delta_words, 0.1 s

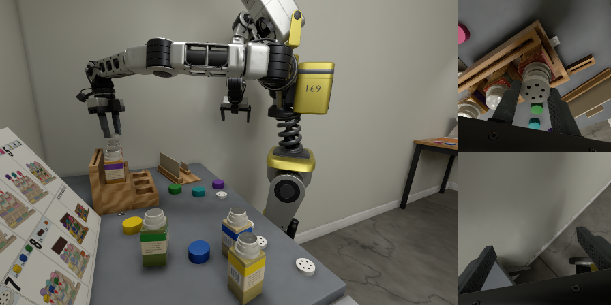R 37 91 1035, 7 76 65, 99 0 -11, 110. L -409 133 735, 13 99 -4, 30 0 95, 37. Base. Camera 344, 1 25 97, 100 -4 0

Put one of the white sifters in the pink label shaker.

R right 0 L right 1 down 4 away 1 tipaway 0 close 10 B500500500
